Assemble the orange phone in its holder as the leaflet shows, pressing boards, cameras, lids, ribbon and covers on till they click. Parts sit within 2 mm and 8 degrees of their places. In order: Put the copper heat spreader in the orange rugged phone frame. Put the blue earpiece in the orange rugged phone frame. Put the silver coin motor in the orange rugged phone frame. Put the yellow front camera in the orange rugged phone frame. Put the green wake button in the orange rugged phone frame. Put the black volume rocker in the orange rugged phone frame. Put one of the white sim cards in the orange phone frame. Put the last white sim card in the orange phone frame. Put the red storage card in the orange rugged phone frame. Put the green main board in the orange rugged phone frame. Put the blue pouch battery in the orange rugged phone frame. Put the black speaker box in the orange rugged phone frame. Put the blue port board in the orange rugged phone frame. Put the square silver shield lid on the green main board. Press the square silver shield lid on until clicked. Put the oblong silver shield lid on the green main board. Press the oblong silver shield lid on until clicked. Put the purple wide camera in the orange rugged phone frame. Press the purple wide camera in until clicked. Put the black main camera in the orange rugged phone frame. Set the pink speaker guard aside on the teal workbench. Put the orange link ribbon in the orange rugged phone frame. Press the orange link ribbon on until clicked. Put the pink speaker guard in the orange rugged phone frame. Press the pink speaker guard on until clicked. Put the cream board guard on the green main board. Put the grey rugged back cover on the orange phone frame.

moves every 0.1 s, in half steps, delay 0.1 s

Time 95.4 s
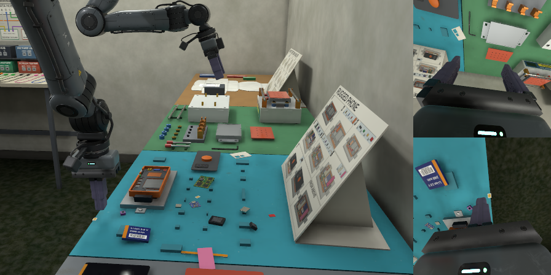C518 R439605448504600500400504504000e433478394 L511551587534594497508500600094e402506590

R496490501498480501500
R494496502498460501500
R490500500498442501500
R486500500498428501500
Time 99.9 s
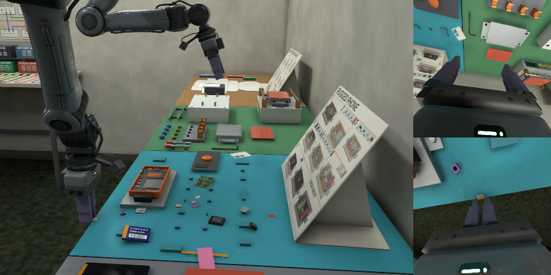C518 R430613449500600500492500400012e439484398 L511551587534594497508500600094e402506590

R502470499
R498460501
R497458500
R500462500500502500500
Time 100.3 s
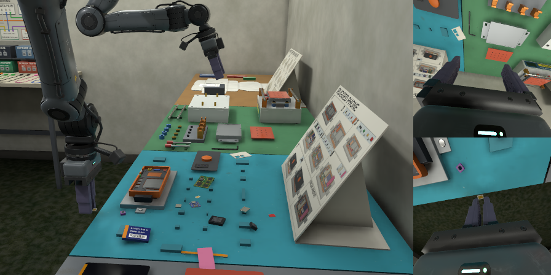C518 R430606448500600500492500400012e438479394 L511551587534594497508500600094e402506590

R502474503500508500500
R503488505500514500500
R507498510500522500500
R510500515500532500500
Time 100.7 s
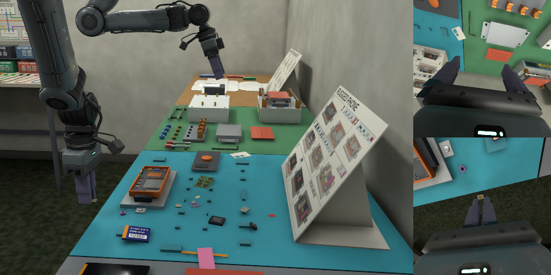C518 R431602450500600500482500402012e438477393 L511551587534594497508500600094e402506590

R516500518500544500500
R516500523500554500500
R519500526500564500500
R523500528500572500500
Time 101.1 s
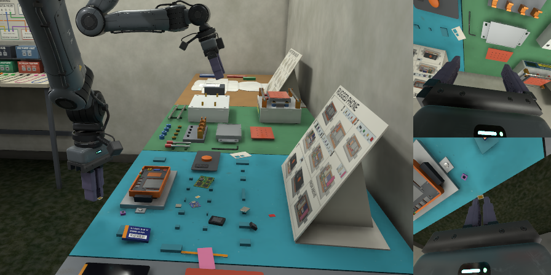C518 R434602454500600500450500413012e437478394 L511551587534594497508500600094e402506590

R525500531500576500500e500518510
R526500533500580500500
R528500532500582500500
R524500534500582500500
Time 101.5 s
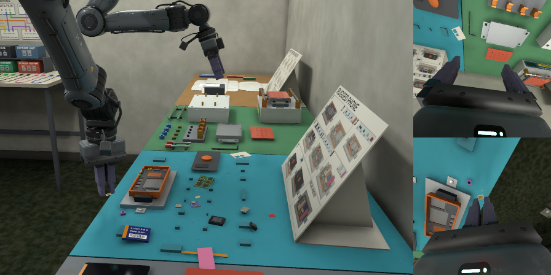C518 R440602462500600500407500463012e435483397 L512551587534594497508500600094e402506590

R526500533500582500500
R526500533500582500500
R525500531500582500500
R523500533500582500500
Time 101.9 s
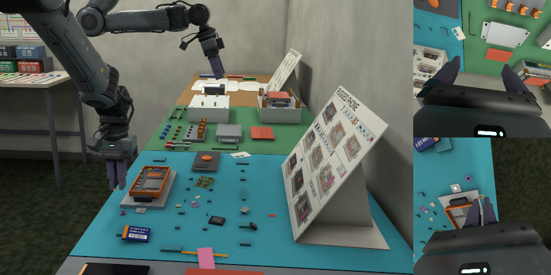C518 R445602468500600500401500517012e433487400 L512551587534594497508500600094e402506590

R524500534500582500500
R526500533500582500500
R526500533500582500500
R525500531500580500500
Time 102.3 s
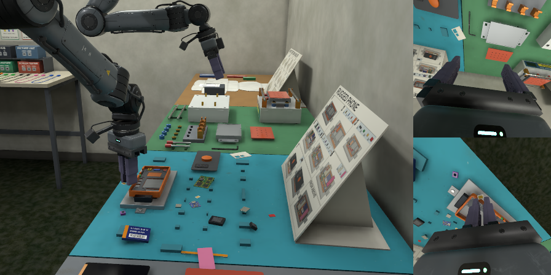C518 R451602476500600500436500577012e424494408 L512551587534594497508500600094e402506590

R524500530500574500500e470524537
R521500526500568500500
R519500523500560500500
R514502520500550500500
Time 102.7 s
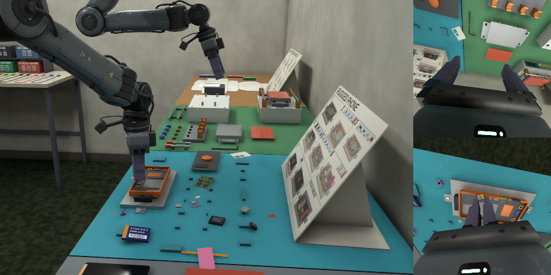C518 R456602483500600500483500599012e417499416 L512551587534594497508500600094e402506590

R513502515500538500500
R511502512500528500500
R505504507500516500500
R502506503499508498500
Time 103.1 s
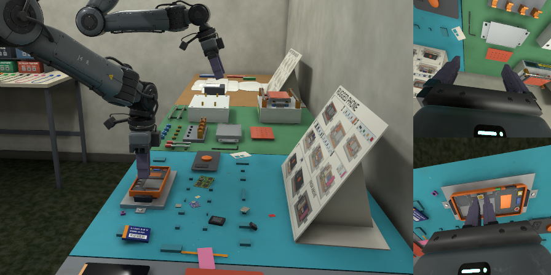C518 R458603485500600500506500600012e413501421 L511551587534594497508500600094e402506590

R503506500499504498500
R501506502
hold
hold
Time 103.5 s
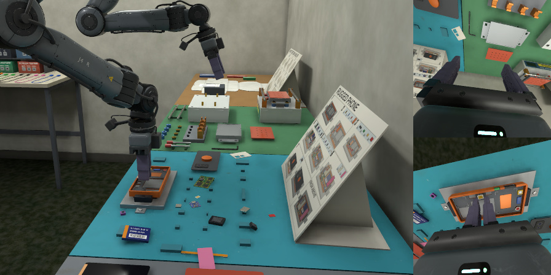C518 R458604485500600500508500600012e414502422 L511551587534594497508500600094e402506590

hold
R502500499500502500500
R500500497501504502500
R499500498501506502500
R500502500500508500500
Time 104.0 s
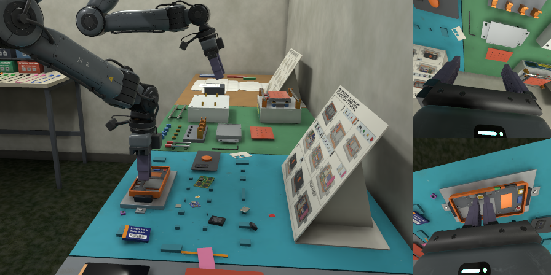C518 R458604485500600500510500600012e413502422 L512551587534594497508500600094e402506590

R500502500500506500500
hold
R500504500
R501506502
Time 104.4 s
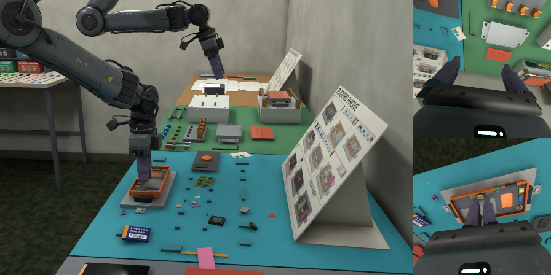C518 R458604485499600500513500599012e412502423 L511551587534594497508500600094e402506590

R501508502
R500508500
R499508498
R499506498
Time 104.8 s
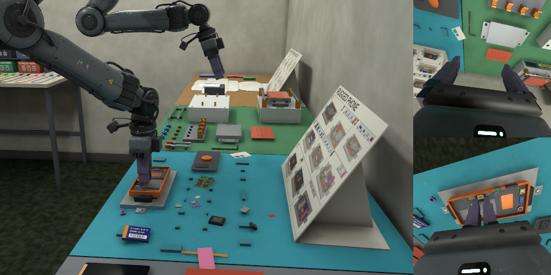C518 R458606485499600500513500599012e413503424 L511551587534594497508500600094e402506590

R500504500
hold
R500502500
hold
hold
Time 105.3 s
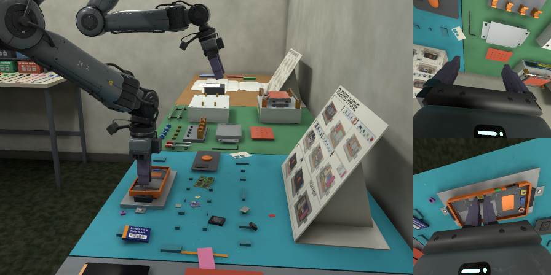C518 R458607485500600500513500599012e413503424 L512551587534594497508500600094e402506590

R500500500500502500503
hold
R500500500500500500500
hold
R500498500
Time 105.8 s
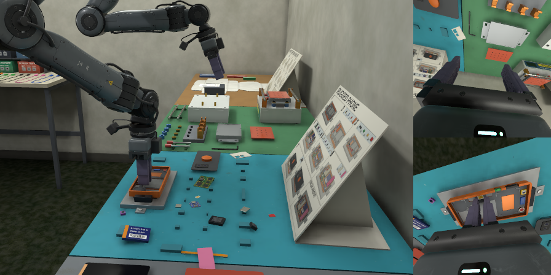C518 R458607485500600500514500599015e413503424 L511551587534594497508500600094e402506590

R500492500
R500486500
R500480500
R508482497500492500500
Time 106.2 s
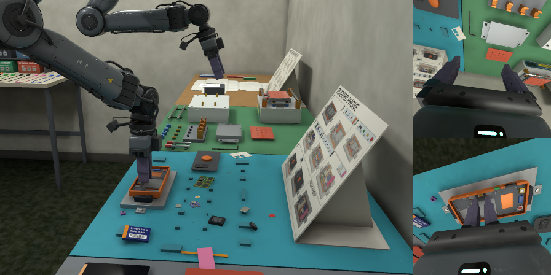C518 R458604485500600500513500599015e412502423 L511551587534594497508500600094e402506590

R525488494500480500500
R553496489499460498500
R583502485499438498500e556524502
R601506479499424498500
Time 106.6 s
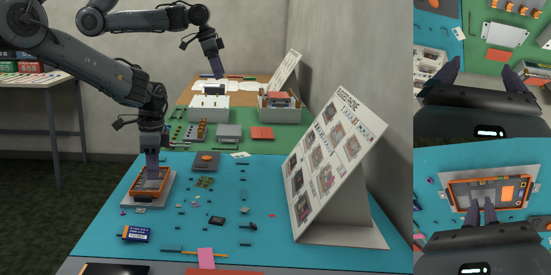C518 R469603483501600500484500599015e419504423 L511551587534594497508500600094e402506590

R610506478496416498500
R604506480496418498500
R599504481497424500500
R579504483498438501500
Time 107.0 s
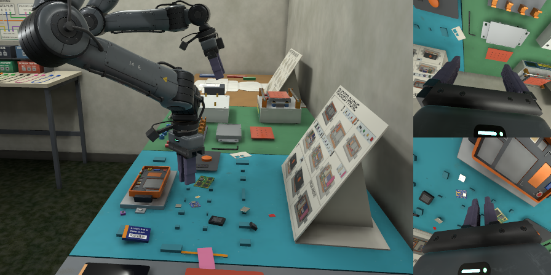C518 R492604479503600498430503571015e437509424 L511551587534594497507500600094e402506590

R549502490498462501500
R519502496498482501500
R504500499
hold
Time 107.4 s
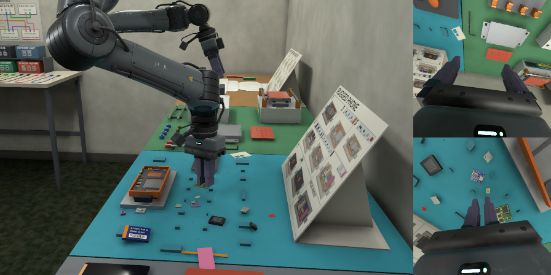C518 R499604477502600498417503556015e444510425 L511551587534594497508500600094e402506590

hold
hold
R499510496502500499497
R497520492
R493528487
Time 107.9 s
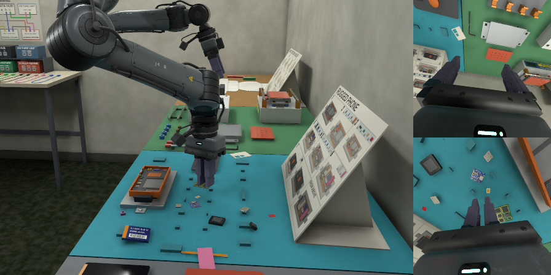C518 R499606477503600498418503556015e444509424 L512551587534594497508500600094e402506590

R491534487
R493530490499500498497
R497520495
R500514500500500500497
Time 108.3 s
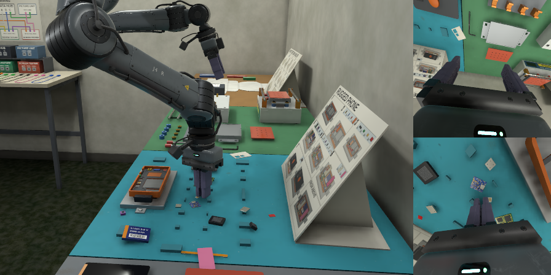C518 R497612475503600498418504556007e444509423 L511551587534594497508500600094e402506590

R500508500
R500504500
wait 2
R495502503
R490502507500498500500
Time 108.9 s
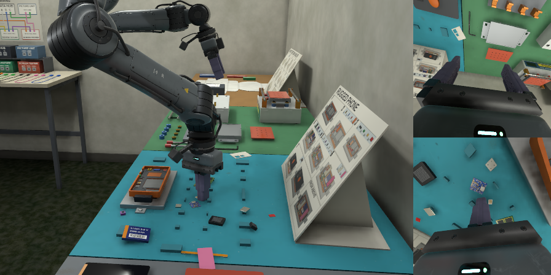C518 R497613475503600498418504556000e445509424 L511551587534594497508500600094e402506590

R482502513500488500500
R477502516500478500500
R471502518501484502500
R467502519501496502500
